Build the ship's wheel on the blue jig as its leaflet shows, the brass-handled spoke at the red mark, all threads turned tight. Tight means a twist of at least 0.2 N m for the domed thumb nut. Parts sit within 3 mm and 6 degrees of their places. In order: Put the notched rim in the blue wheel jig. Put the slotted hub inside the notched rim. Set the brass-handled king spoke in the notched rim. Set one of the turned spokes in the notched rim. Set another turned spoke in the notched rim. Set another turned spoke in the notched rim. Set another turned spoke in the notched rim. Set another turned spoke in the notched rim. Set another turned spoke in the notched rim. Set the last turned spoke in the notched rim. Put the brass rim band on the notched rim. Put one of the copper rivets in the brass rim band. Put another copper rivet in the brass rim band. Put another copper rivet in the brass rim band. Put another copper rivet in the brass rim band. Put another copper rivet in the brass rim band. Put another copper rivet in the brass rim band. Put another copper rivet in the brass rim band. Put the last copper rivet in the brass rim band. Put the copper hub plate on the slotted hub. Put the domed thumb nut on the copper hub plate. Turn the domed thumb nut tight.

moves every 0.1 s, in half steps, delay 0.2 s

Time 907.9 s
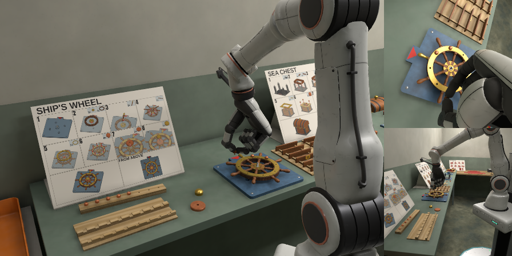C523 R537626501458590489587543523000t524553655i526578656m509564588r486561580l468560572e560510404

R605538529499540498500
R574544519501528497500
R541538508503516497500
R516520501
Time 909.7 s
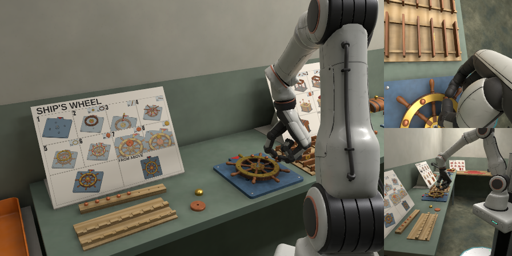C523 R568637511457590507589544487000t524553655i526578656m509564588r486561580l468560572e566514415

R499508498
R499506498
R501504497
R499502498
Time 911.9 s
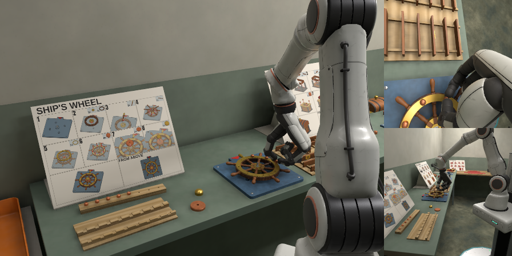C523 R568640510457590506589544487000t524553655i527578657m509564588r486561580l468560572e566514416

R499504498
R500504500
R499504498
R499498498
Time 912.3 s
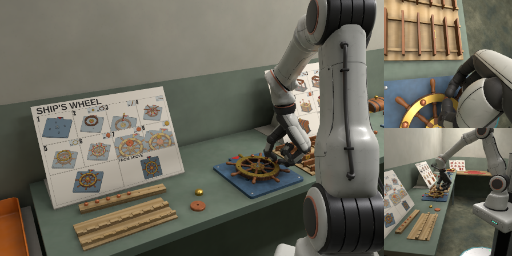C523 R568641510457590506589544487000t524553655i527578657m509564588r486561580l468560572e566514417

hold
hold
hold
hold
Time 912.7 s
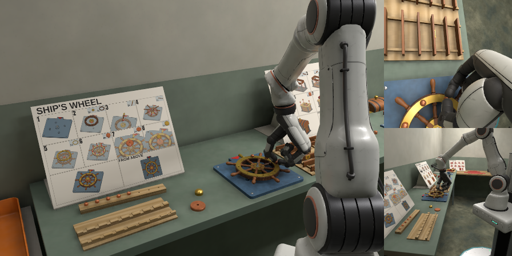C523 R568641510457590507589544487000t524553655i527578656m509564588r486561580l468560572e566514417

hold
R501500497
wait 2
R498500496
R497500497
R496500500
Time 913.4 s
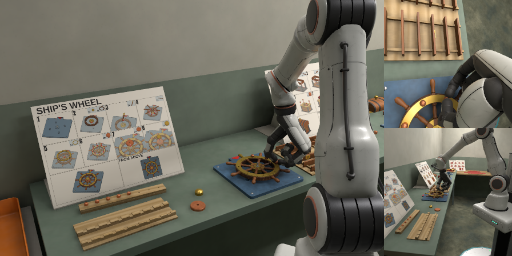C523 R569641510457590507589544487000t524553655i527578656m509564588r486561580l468560572e566514417

R496500502
R499500503
R503500501
hold
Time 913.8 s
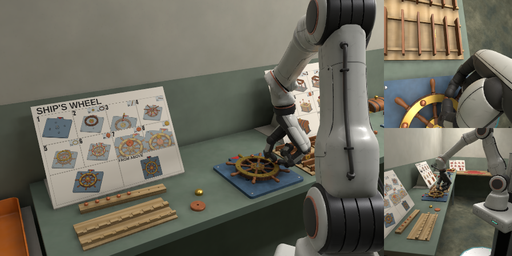C523 R568641510457590507589544487000t524553655i527578656m509564588r486561580l468560572e566514417

R501500497
R498500496
hold
hold
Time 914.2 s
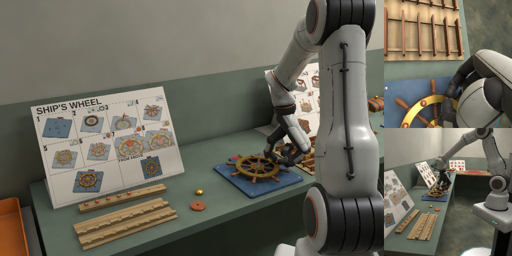C523 R569641511457590507589544487000t524553655i527577656m509564588r486561580l468560572e566515417

hold
Rt501504498i500499499
Rt500501500i500499500
Rt500499500i500501500
Rt500498500i500502500
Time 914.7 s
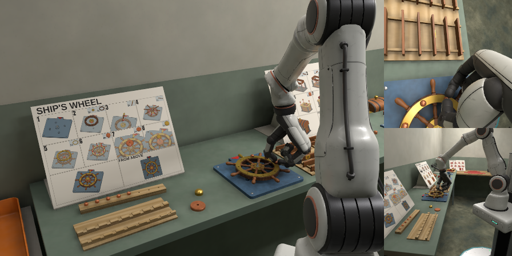C523 R568641511457590507589544487000t524553655i527577656m509564588r486561580l468560572e566514417

Rt500497499i500503500
Rt500497500i500504501
Ri499504501
Ri499504501
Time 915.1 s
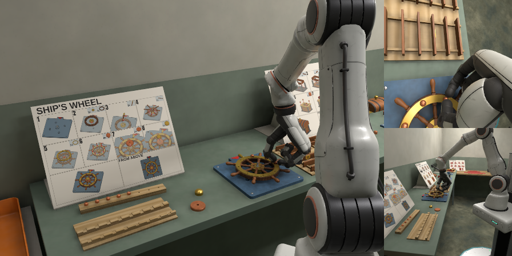C523 R568641510457590506589544487000t524551655i527579656m509564588r486561580l468560572e566514417

hold
Ri500503501
Ri500502500m500499502r500499501l500499501
Rt500501500i500501500m500499508r500497504l501498505
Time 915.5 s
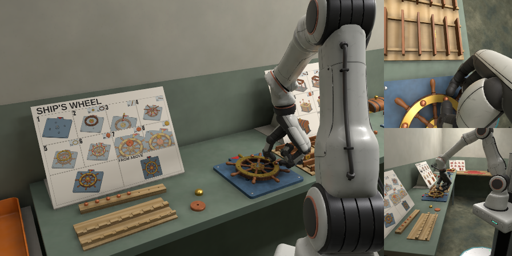C523 R568641510457590506589544487004t524548655i526583657m509564588r486561580l468560572e566514417

Rm500498509r500497505l500499504
Rm500499510r500498509l501499505
Ri499499500m499499508r500499507l500500504
R499488498t500499500i499501500m499500506r500499506l502497505
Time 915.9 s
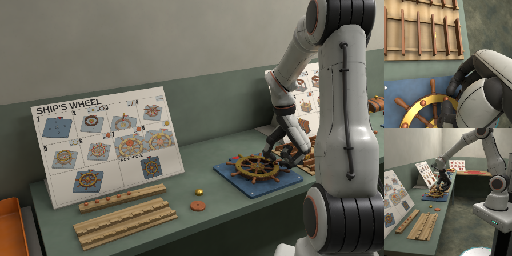C523 R568641510457590506589544487003t524549655i526585657m509562596r486558583l468558576e566515417

R498472496r500500503l501497505
R479458492499500498500m500501502r500500503l501498504
R449454484498502496500
R416456475499504494500
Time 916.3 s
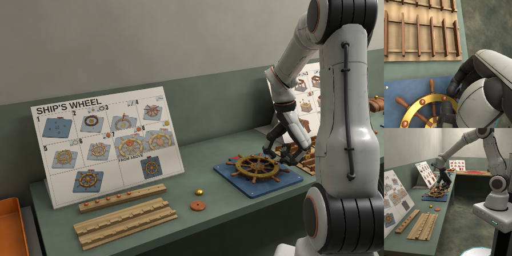C523 R568637510457590507589544486004t524549655i525586657m509561604r486557592l470555583e566514416

R393466467499504492500m500500501l501501501
R380476462497504493500
R373482461497506493500
R375488462497506493500
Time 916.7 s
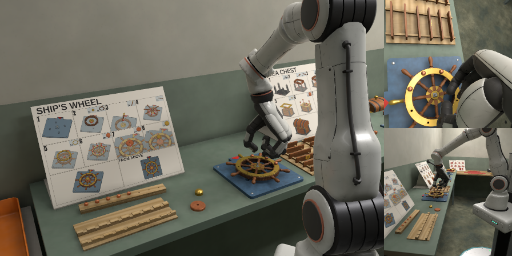C523 R549629505462592508591538484005t524548655i525586657m509562605r486557593l470555584e562511409

R373492461497504493500
R375494462497504493500
R375498462495506494500
R373502463495506494500
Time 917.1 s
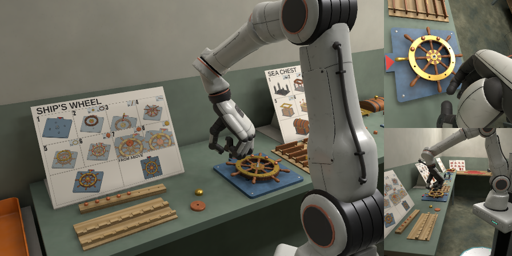C523 R522626496470595508593531479005t524548655i525586657m509562605r486557593l470556585e553512408

R373506463496504495500
R375508462496504495500
R375512462498504495500
R375516462498504495500
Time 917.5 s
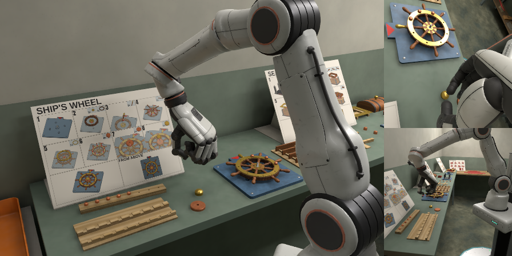C523 R495627488477597507593524474005t524548655i525586657m509561605r486557593l470556585e541517413

R378520463496506495500
R383530465496506495500
R391540468496504495500
R413546474497502497500
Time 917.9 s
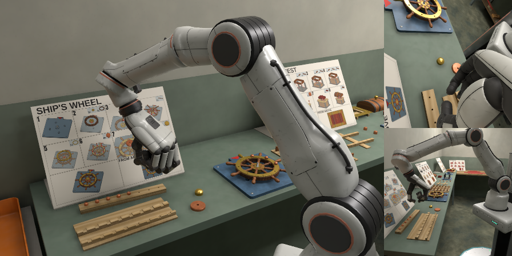C523 R468630480484599506594517469005t524548655i525586657m509561605r486557593l470556585e524527418

R447546485
R474536492499500503500
hold
R500502500
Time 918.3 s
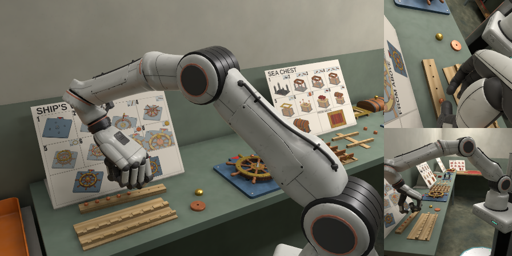C523 R452640475488599504594513467005t524548655i525586657m509561605r486557593l470556585e509542421

R502498499501500502500
hold
hold
hold
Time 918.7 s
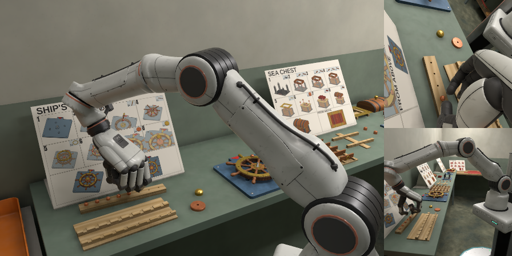C523 R451641475487599504593513467005t524548655i525586657m509561605r486557593l470556585e508542421

hold
R503498503
hold
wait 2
R502500499
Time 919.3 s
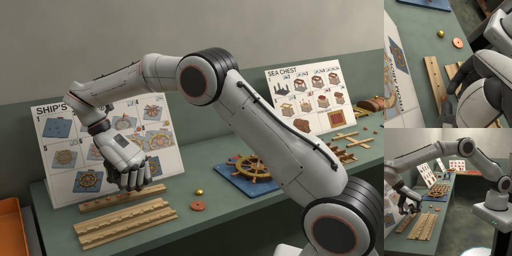C523 R452641475487599504593514467005t524548655i525586657m509561605r486557593l470556585e508542421

R504506498
R506508499
R506508499500502500500
R504508498
R502508499
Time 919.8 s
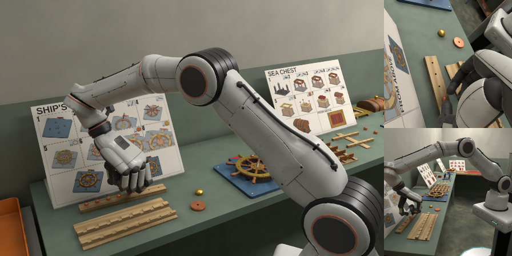C523 R452643475487599504593514467005t524548655i525586657m509561605r486557593l470556585e508542421

R502508499
R502508499
R502508499
R502506499
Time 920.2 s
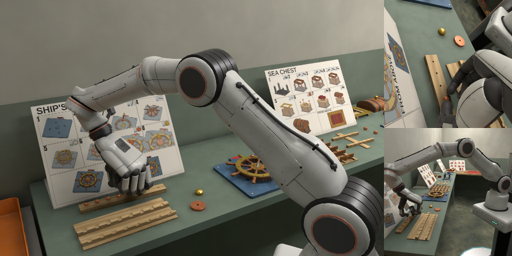C523 R452645475487599504593514466005t524548655i525586657m509561605r486557593l470556585e508543422

R502504499
R502504499
R502498499
hold
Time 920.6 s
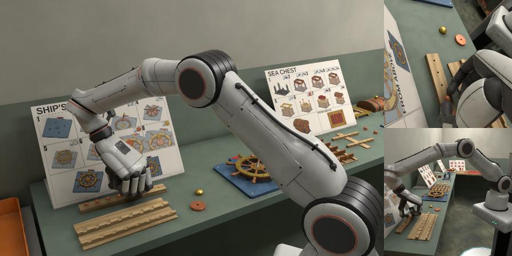C523 R452646475487599504593513466004t524548655i525586656m509561605r486557593l470556585e508544422

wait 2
Ri500499500
hold
Rt500502500i500498500
Rt500505500i500495500
hold
Rt500504500i501494500
Rt500503500i501494500
Rt500503500i501494500
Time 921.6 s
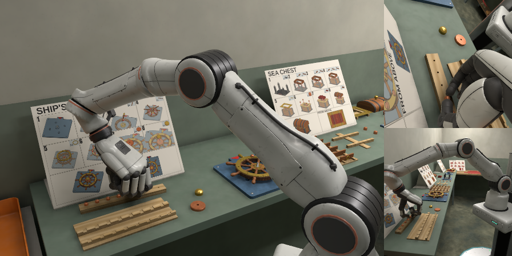C523 R452646475487599504593514466000t524551655i525583657m509561605r486557593l470556585e508543422

Rt500500499i500499499
Rt501502497i500497497m500500498r500500498l500500498
Rt501503497m500500495r500500496l500500496
Rt501506498i501495498r500500496
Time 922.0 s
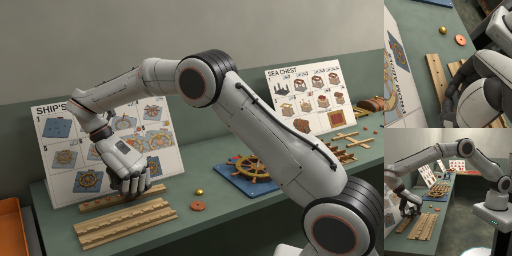C523 R452646475487599504593514466000t524553656i526579658m509562605r486557593l470556585e508543422

Rt501507497m500500495r500500496l501501496
Ri501495498m500500496r500500496l501501496
Rt501507497m500500496r500501496
Rm500500496r500501496l500501497
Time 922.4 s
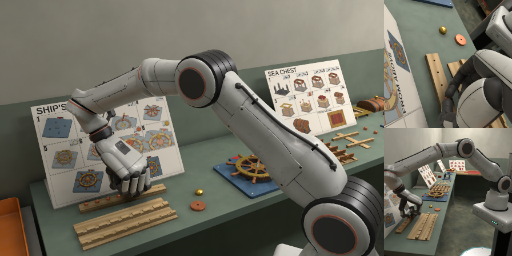C523 R452646475487599504593514466000t524553655i526578656m509562600r486557589l470556580e508543422

R504498498502500504500m500500496r500501496l500501497
R504496498504500509500m500500496r500501496l500501497
R505496498506500513500m500501496r499501497l500501497
R505494498504500514500
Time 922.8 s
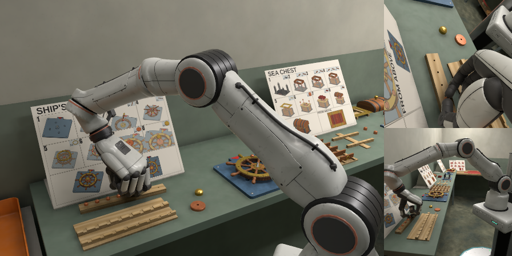C523 R452646475486599505593515466000t524553655i526578656m509562594r486558584l470558576e508543422

R505494498505500515500m500502498r499502498l500501498
R506492499505500515500
R507490497506500517500
R507486497506500519500
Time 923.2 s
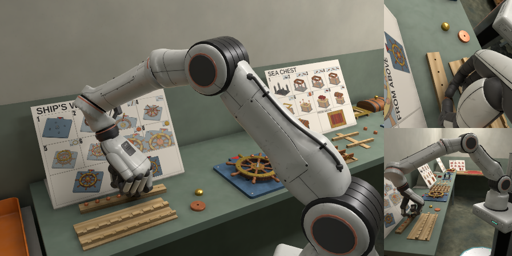C523 R452646475476597509591525467000t524553655i526578656m509563590r486559581l469559573e513536419

R511472499506500513500
R519454502502502504500
R550444508500508500500
R584444517500512500500
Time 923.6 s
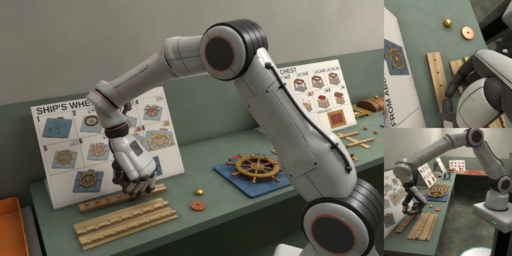C523 R453643475465593513587537468000t524553655i526578656m509564590r486560580l469559572e521528415

R611452522499516503500
R619464525499518503500t502508496i501496499m500500499r500501499
R625474524500518500500
R625482524501518497500
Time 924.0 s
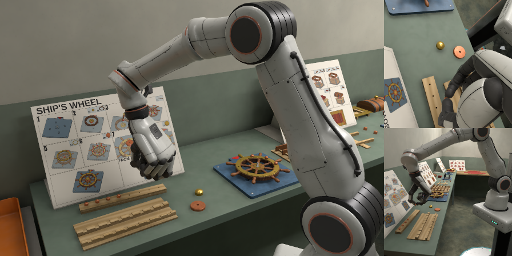C523 R469631479464592516583540461000t524553655i526578656m509564589r486560580l469559572e533519411

R625488524501520497500
R628490525502520499500
R628494525502520499500
R631498526499520498500
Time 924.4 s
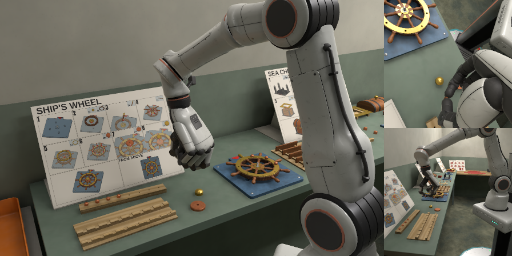C523 R497626485465591522576541450000t525553655i527578657m509564589r486561579l469559572e548513406

R629502527499520498500
R626506526502520499500
R625512524504520498500
R623516525501520497500
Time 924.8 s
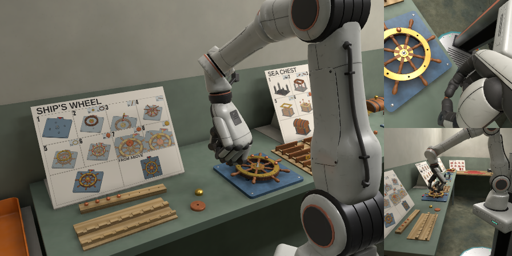C523 R525626491467591527568542440000t525553655i527578657m509564589r486561579l469559572e557510403

R621524524501518497500
R612534524501518497500
R584538517501514497500
R551540512501508497500
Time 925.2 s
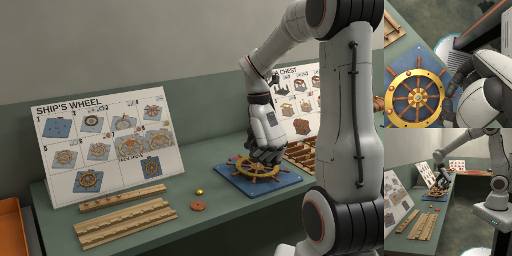C523 R552629497470590532558544432000t525553655i527578657m509564589r486561579l469559572e563510404

R522526505
R504510500501502497500
hold
hold
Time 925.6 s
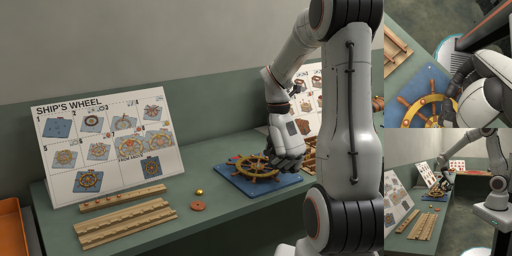C523 R565637500472590534553544428000t525553655i527578657m509564589r486561579l469559572e565512410

hold
hold
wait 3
R497500499
R497506497
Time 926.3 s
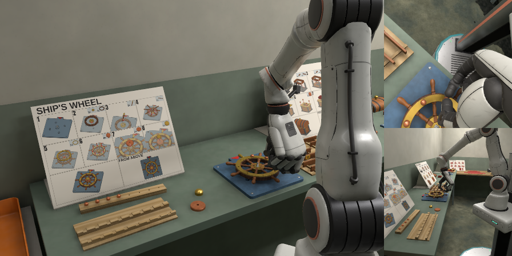C523 R565637500474590535553544428000t525553655i527578657m509564589r486561579l469559572e565512410

R497508497
R498508496
R499506498
R499506498
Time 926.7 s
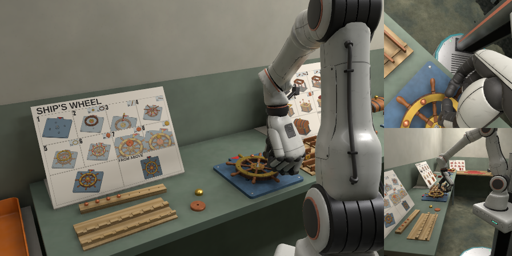C523 R565638500474590535553544428000t525553655i527578657m509564589r486561579l469559572e565512410

R499504498
R499504498
R500504500
R500504500
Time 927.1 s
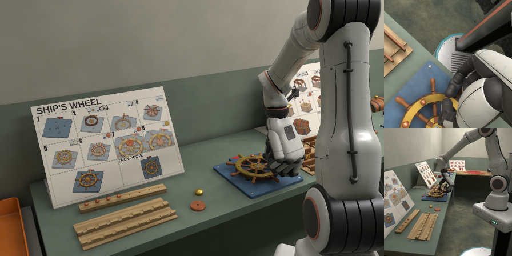C523 R565640500474590535553544428000t525553655i527578657m509564589r486561579l469559572e565512411

hold
R499498498
hold
hold
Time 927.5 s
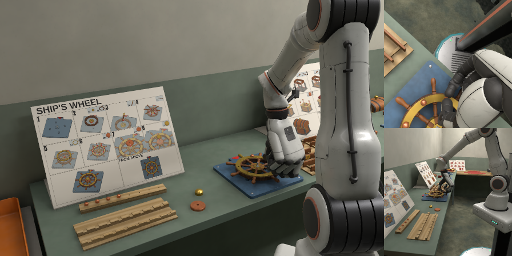C523 R565641500474590535553544428000t525553655i527578657m509564589r486561579l469559572e565512411

hold
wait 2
R501500497
hold
R498500496
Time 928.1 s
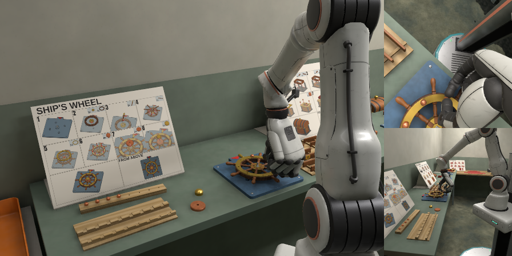C523 R565640500474590535553544428000t525553655i527578657m509564589r486561579l469559572e565512411

R497500497
R496500502
hold
R502498504
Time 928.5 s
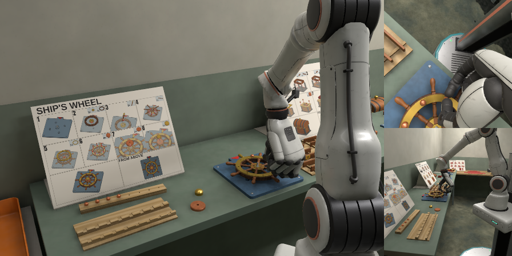C523 R565641500474590535553544428000t525553655i527578657m509564589r486561579l469559572e565512411

hold
R502500499t502508495i500496499
R502500495
R500500496
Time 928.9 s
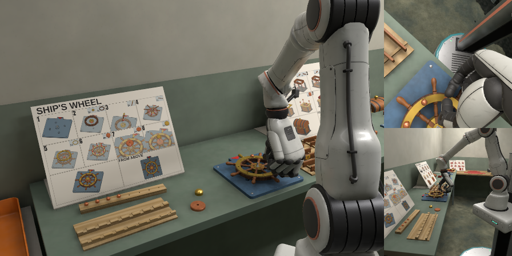C523 R565640500474590535553544428000t525554655i527578657m509564589r486561579l469559572e565512412

R497502499
R497502499
hold
R497504499
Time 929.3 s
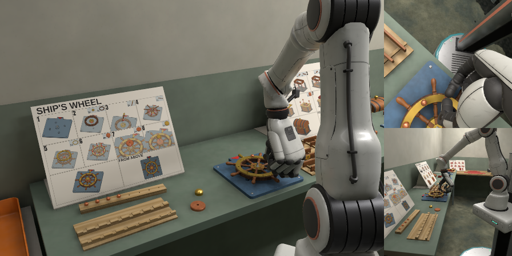C523 R565640500474590535553544428000t525554655i526578657m509564589r486561579l469559572e565512411

hold
hold
R497498499
R497496499
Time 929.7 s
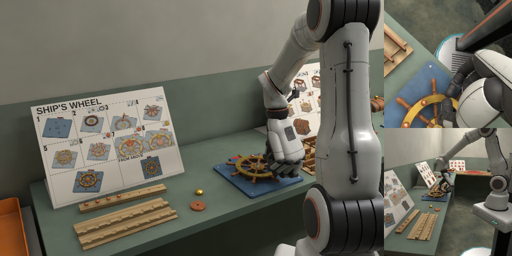C523 R565641500474590535553544428000t525553655i526578657m509564589r486561579l469559572e565512411

R499496498
Rt501503499i501495497
Rt499501501i501494496
hold
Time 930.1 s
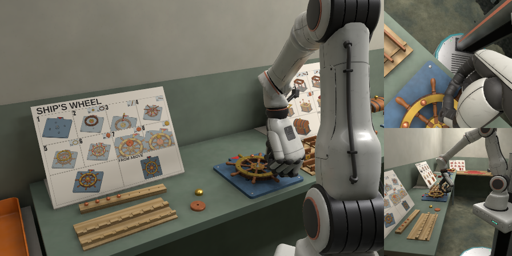C523 R565640500474590535553544428000t526559651i526578658m509564589r486561579l469559572e565512411

hold
Ri501493496
hold
R497494499
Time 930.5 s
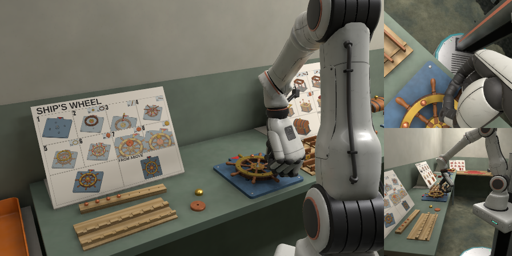C523 R565640500474590535553544428000t526560651i526577657m509564589r486561579l469559572e565512411

R497492499
hold
hold
hold
